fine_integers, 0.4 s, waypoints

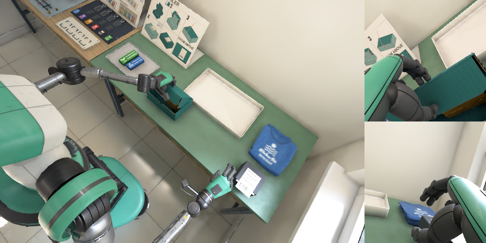R 489 -471 124, 82 9 -56, 56 -31 77, 48, tips 15 15 124, 24 78 125, 7 78 125, -10 40 66, -22 39 59. L 614 -5 148, 21 1 -98, -98 -3 -21, 42, tips 15 -17 124, 24 -75 125, 6 -75 125, -10 -41 61, -22 -40 55. Base. Camera 163 -381 974, 39 22 -89, 66 -74 11
48901,-47100,12365,19207,14656,10891,4785,1522,1537,12423,2410,7821,12531,650,7823,12539,-993,4045,6626,-2160,3939,5932,61421,-469,14810,-21330,20734,-2141,4244,1453,-1729,12421,2392,-7452,12506,630,-7493,12460,-1013,-4121,6103,-2151,-3987,5543,0,0,0

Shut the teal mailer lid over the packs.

45924,-55329,11340,17407,15688,9598,4783,1527,1601,12450,2408,7825,12528,646,7881,12556,-994,4048,6642,-2138,3931,5892,61431,-480,14607,-21350,20764,-2093,2726,1458,-2100,12327,2393,-7302,12506,634,-7394,12460,-1013,-4168,5908,-2150,-4061,5377,-10,-5,-3
